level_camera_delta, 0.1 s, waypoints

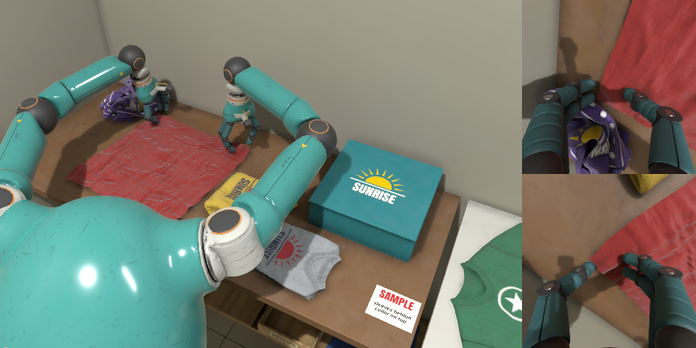R -59 858 1066, 0 100 0, -92 0 -40, 39, tips 0 -29 146, 12 28 146, -12 27 147. L -320 871 1229, 15 96 24, -24 27 -93, 40, tips 0 29 146, 12 -28 146, -12 -28 146. Base. Camera 897, 0 68 74, 100 0 0

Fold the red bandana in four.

R500498500501494500501t500501500i500500500m500500500 L503499505502502500501i500500500m500500500 B500500500
